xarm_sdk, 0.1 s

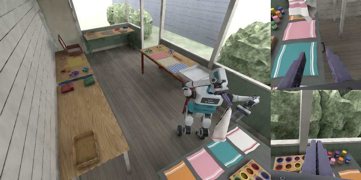R 543 -26 644, 88 35 -31, 37 -93 0, 2. L 376 199 277, 54 -65 -53, -77 -64 0, 50. Base. Camera 1475 -637 1506, -75 -18 -64, -19 98 -5
right.set_servo_cartesian([542.5, -26.5, 643.5, -179.5, -72.0, 21.1])
right.set_gripper_position(15)
left.set_servo_cartesian([376.1, 199.5, 277.2, 179.9, -57.9, -50.0])
left.set_gripper_position(332)
base.move(0.0, 0.0, 0.0)

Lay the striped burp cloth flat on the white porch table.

right.set_servo_cartesian([542.4, -26.7, 643.7, -179.6, -72.0, 21.0])
right.set_gripper_position(0)
left.set_servo_cartesian([375.9, 199.4, 277.4, 180.0, -57.9, -50.1])
base.move(12.5, -0.7, -7.1)
